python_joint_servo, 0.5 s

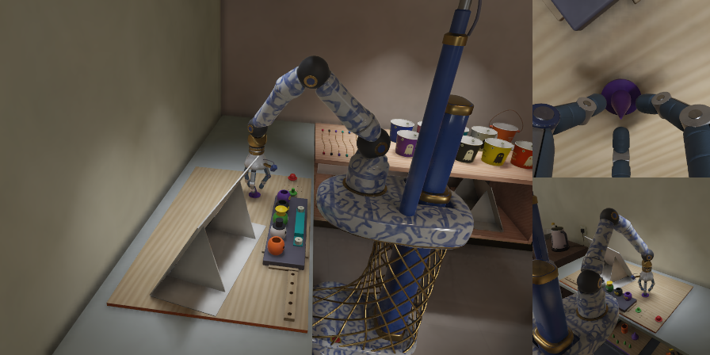R joints -22 41 -37 115 41 37 -68, 472 -58 60, 0 0 -100, 90 44 0, 34, tips 0 -25 147, 22 13 146, -22 12 146. Torso joints 556. Base. Camera 309 1219 787, 8 -88 -47, -99 -12 6
arm.servo_j([-0.390, 0.717, -0.653, 2.010, 0.710, 0.654, -1.190])
arm.gripper.move(0.034)
arm.move_thumb(0.000, -0.025, 0.147)
arm.move_index(0.022, 0.013, 0.146)
arm.move_middle(-0.022, 0.012, 0.146)
torso.move(0.556)
base.move(0.000, 0.000, 0.000)

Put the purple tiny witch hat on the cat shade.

arm.servo_j([-0.363, 0.767, -0.617, 2.008, 0.770, 0.612, -1.239])
arm.move_middle(-0.021, 0.013, 0.146)
